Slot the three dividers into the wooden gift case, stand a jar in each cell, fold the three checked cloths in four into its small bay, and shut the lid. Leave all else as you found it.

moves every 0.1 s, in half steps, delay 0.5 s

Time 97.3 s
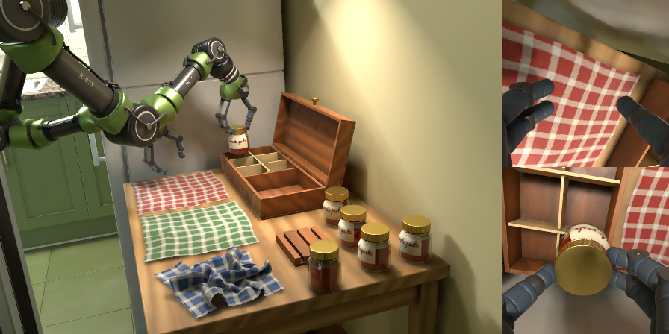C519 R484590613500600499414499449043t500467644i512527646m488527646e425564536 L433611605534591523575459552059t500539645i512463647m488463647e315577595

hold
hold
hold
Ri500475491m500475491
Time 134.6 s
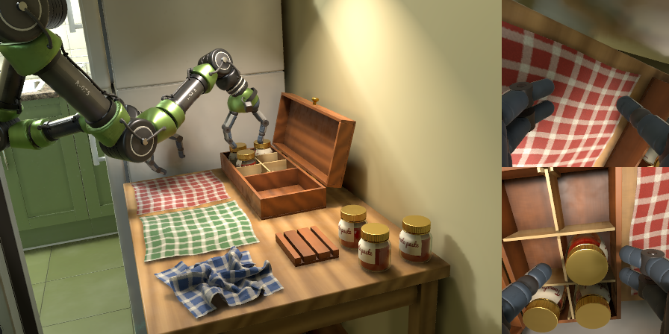C519 R491596595500600500404500472065t500458646i512540646m488540647e424570527 L432611605534591522575459552059t500539645i512463647m488463647e315577595

R552498395500530500500
R552498395500530500500
R554498396499532499500
R554498396499532499500
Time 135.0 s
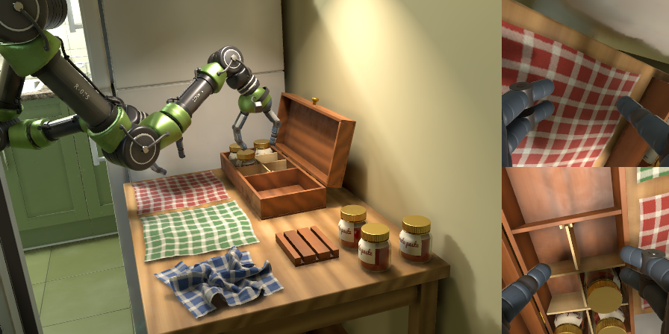C519 R499593579500600500402500483065t500458646i512541646m488540647e426573520 L433611605534591522575459552059t500539645i512463647m488463647e315577595

R554498396499532499500
R552498395500530500500
R552498395500530500500
R554498396500530500500
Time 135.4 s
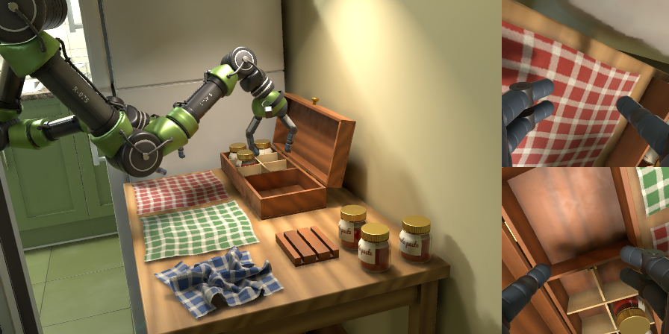C519 R508593562500600500400500500065t500458646i512541646m488540647e429574514 L433611605534591523575459552059t500539645i512463647m488463647e315577595

R554498396499530499500
R554498396499532499500
R553498398499532499500
R553498398500532500500
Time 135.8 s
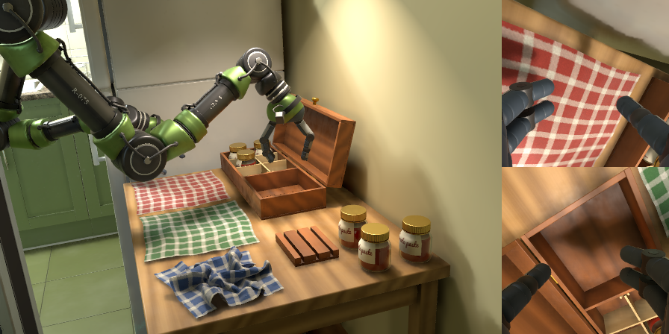C519 R517593545500600500402500518065t500458646i512541646m488540647e433575509 L433611605534591523575459552059t500539645i512463647m488463647e315577595

R553498398500530500500
R554498396500530500500
R553500398499528499500
R550504403499528499500
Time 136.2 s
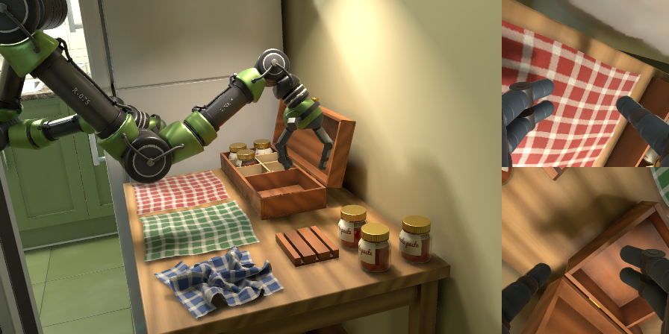C519 R526593528500600500406500535065t500458646i512541646m488540647e437574503 L433611605534591523575459552059t500539645i512463647m488463647e315577595

R546510410499522499500
R540516422500518500500
R532524436
R523530450500506500500
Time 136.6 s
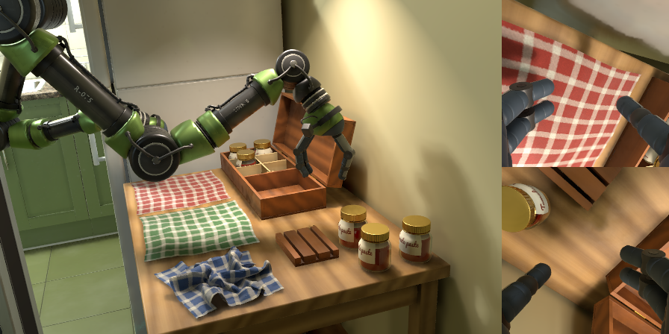C519 R535593511500600500414500550065t500458646i512541646m488540647e443571498 L433611605534591523575459552059t500539645i512463647m488463647e315577595

R515536467
R510536479
R504536490
R500534494
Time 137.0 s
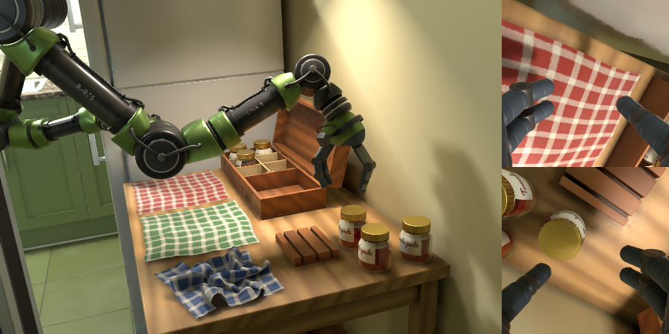C519 R543595497500600500421500561065t500458646i512541646m488540647e448568493 L433611605534591523575459552059t500539645i512463647m488463647e315577595

R497530497
R499526499
R499518499
R497512500
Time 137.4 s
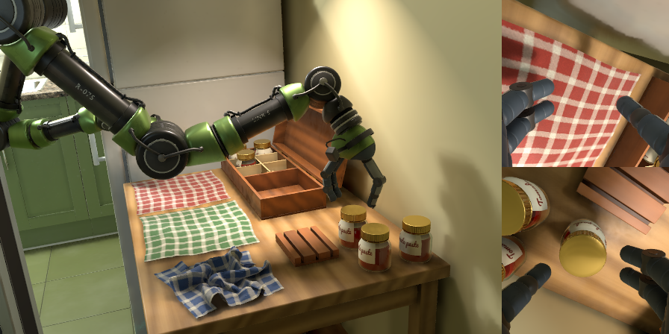C519 R546601491499600500422500562065t500458646i512541646m488540647e450567490 L433611605534591523575459552059t500539645i512463647m488463647e315577595

R497506500
hold
hold
hold
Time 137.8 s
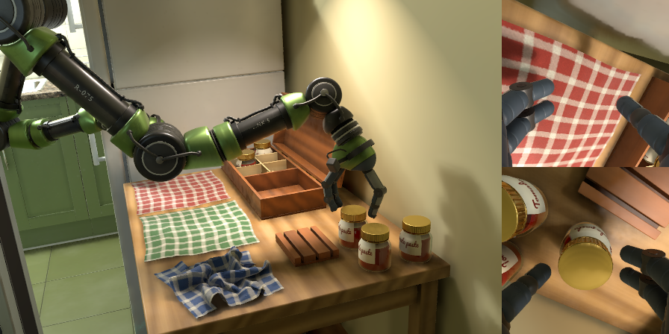C519 R546606491500600500422500562065t500458646i512541646m488540647e449568490 L433611605534591523575459552059t500539645i512463647m488463647e315577595

hold
hold
R499498501
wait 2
Rt500505500i500495500m500495500
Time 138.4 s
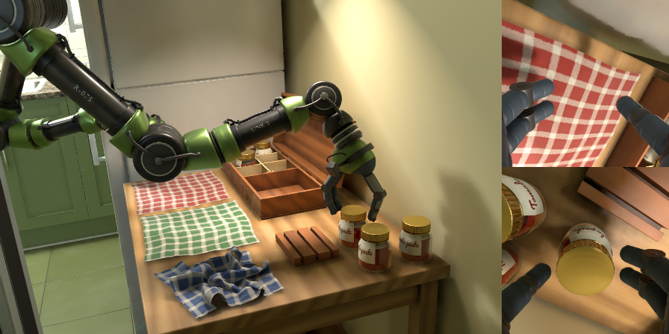C519 R546608491500600500422500562065t500458646i512541646m488540647e448568490 L433611605534591523575459552059t500539645i512463647m488463647e315577595

hold
Rt500505500i500495500m500495500
Rt500505500i500495500m500495500
Rt500505500i500495500m500495500
Rt500505500i500495500m500495500
Rt500501500i500495500m500495500
Ri500495500m500495500
Ri500501500m500495500
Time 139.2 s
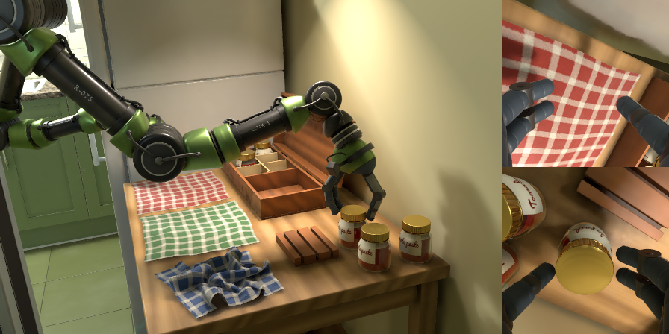C519 R546608491500600500422500562057t500462646i512536646m488536647e448568490 L433611605534591523575459552059t500539645i512463647m488463647e315577595

Rt500507498i500496499m500496499
Rt500520495i500487497m500488497
Rt500530489i500478494m500480493
Rt500531488i500476493m500477492
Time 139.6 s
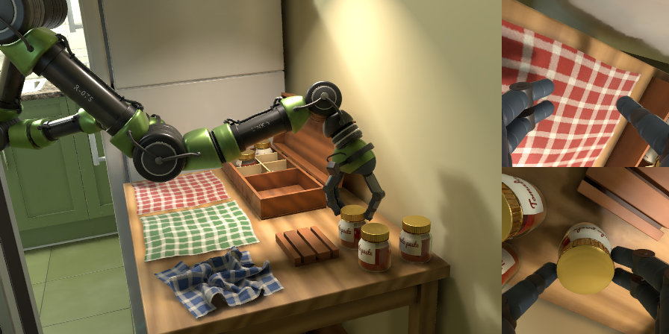C519 R546608491500600500422500562048t500466646i512532646m488531647e448568490 L433611605534591523575459552059t500539645i512463647m488463647e315577595

Rt500531489i500475493m500475492
Rt500529489
Ri500474492
hold
hold
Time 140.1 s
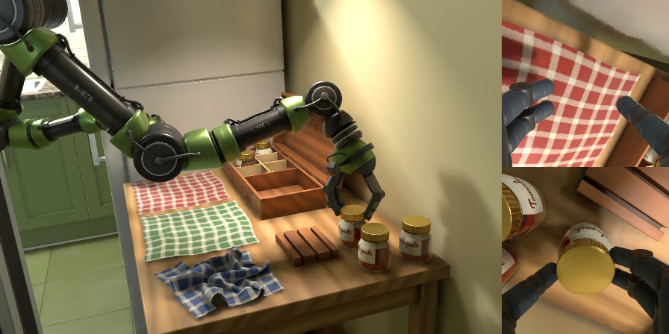C519 R546608491500600500422500562044t500469645i512530646m488529647e448568490 L433611605534591523575459552059t500539645i512463647m488463647e315577595

R497492500
R497484500
R499472501
R499458501
R499446501
R496436504
R492432511
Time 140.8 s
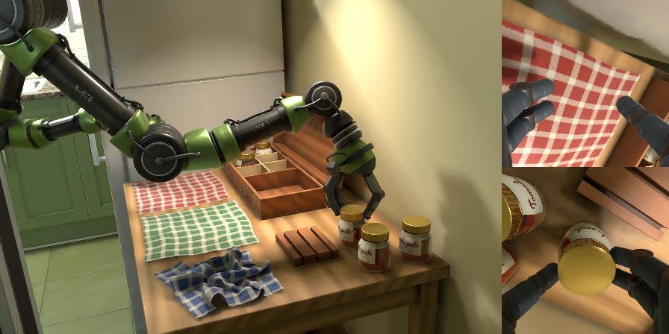C519 R546608491500600500422500562043t500470644i512530646m488529646e448568490 L433611605534591523575459552059t500539645i512463647m488463647e315577595

R486434523
R479442541500496500500
R471452558500492500500
R463464578500486500500
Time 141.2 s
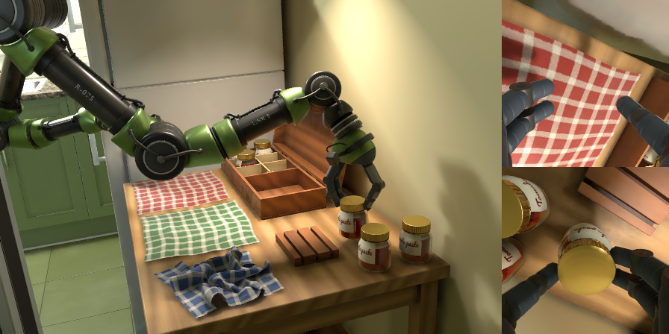C519 R546601491500600500422500562043t500470644i512530646m488529646e449568490 L433611605534591523575459552059t500539645i512463647m488463647e315577595

R456478591500482500500
R453486600500478500500
R449494604500476500500
R449496607500474500500
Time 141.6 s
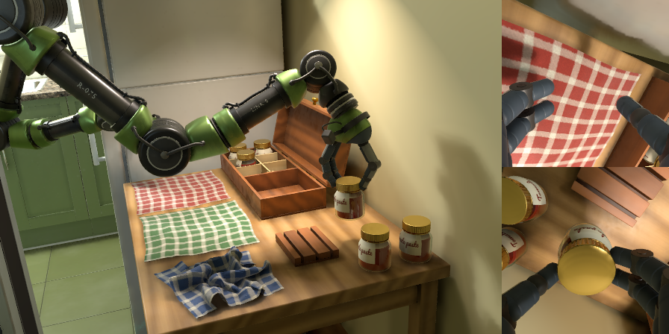C519 R544591496500600500421500561043t500470644i512530646m488529646e451566492 L433611605534591523575459552059t500539645i512463647m488463647e315577595

R448498608500474500500
R450498608500472500500
R453498608501472501500
R457496609501474501500
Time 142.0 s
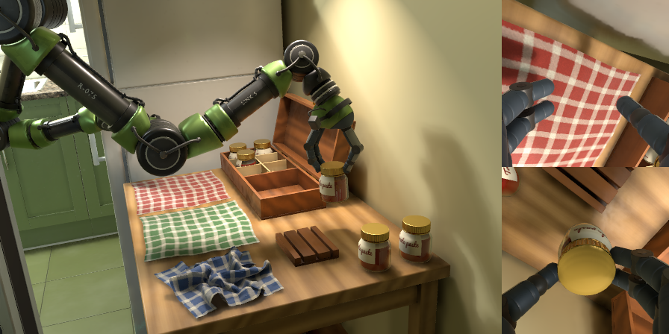C519 R538588510500600500415500553043t500470644i512530646m488529646e448568497 L433611605534591523575459552059t500539645i512463647m488463647e315577595

R462496611501474501500
R463496612500474500500
R465496614500474500500t500529491
R465496614501474499500
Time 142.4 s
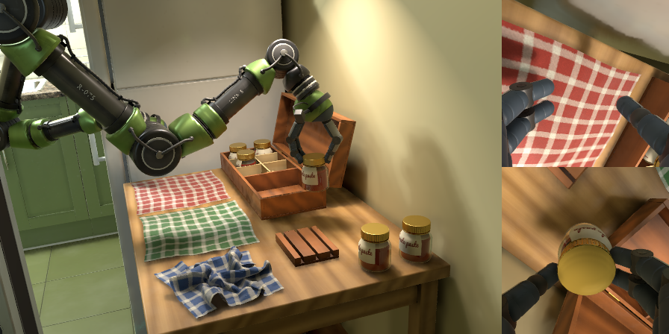C519 R530588528500600499408501540043t500470644i512530646m488529646e442570504 L433611605534591523575459552059t500539645i512463647m488463647e315577595

R466498612501474499500
R466498612501474499500
R466498612500474500500
R465496614501474501500
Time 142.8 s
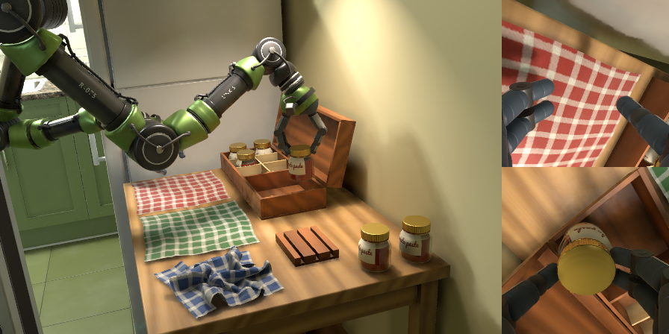C519 R524588546500600499403500525043t500470644i512530646m488529646e440570510 L433611605534591523575459552059t500539645i512463647m488463647e315577595

R466496612501472501500
R465496611501474501500
R466498606500474500500
R467500599501478499500
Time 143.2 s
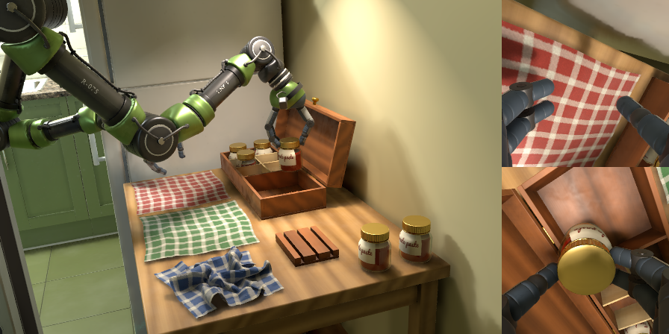C519 R518588565501600499401501511043t500469645i512530646m488529646e438567518 L433611605534591523575459552059t500539645i512463647m488463647e315577595

R471502589501482499500
R477506575
R481508562501494499500
R484510548
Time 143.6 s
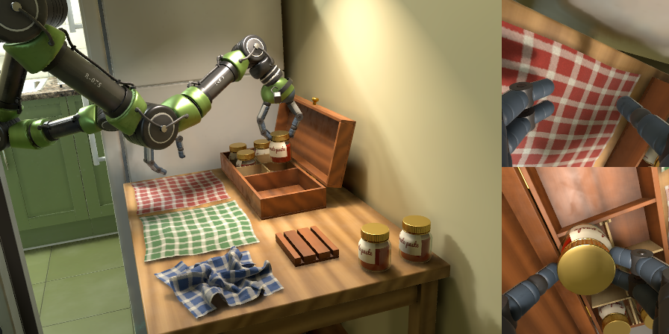C519 R513588584500600499400500496043t500469645i512530646m488529646e437563526 L433611605534591523575459552059t500539645i512463647m488463647e315577595

R485508538
R490506527
R493502518
hold
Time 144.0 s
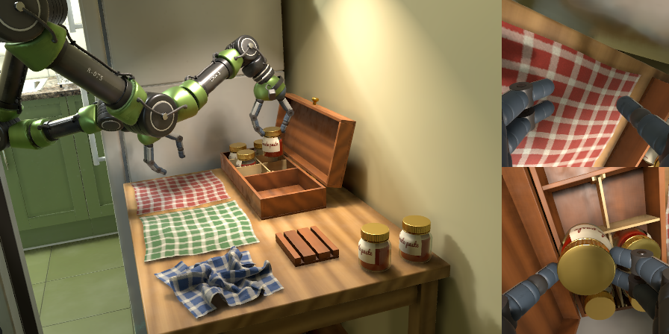C519 R509590599500600499401500486043t500469645i512530646m488529646e436558534 L433611605534591523575459552059t500539645i512463647m488463647e315577595

R496498501501500501500
hold
hold
R500496497
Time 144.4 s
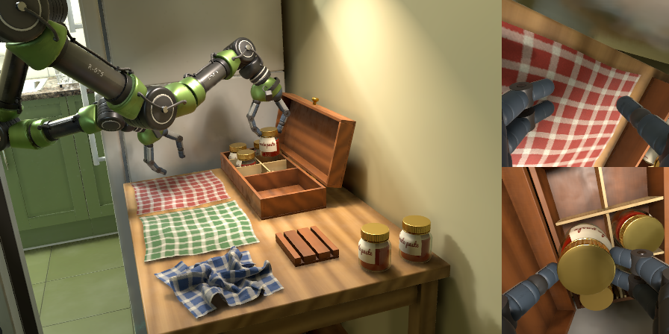C519 R507591606501600499401501486043t500469645i512530646m488529646e436555538 L433611605534591523575459552059t500539645i512463647m488463647e315577595

hold
R500500497
R499508499
R497518497
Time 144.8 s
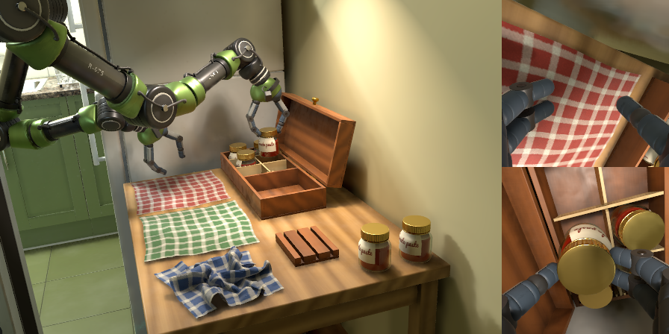C519 R506592607500600500401500486043t500469645i512530646m488529646e436555538 L433611605534591523575459552059t500539645i512463647m488463647e315577595

R497530497
R499538496
R499542496
R500542497
R499538499
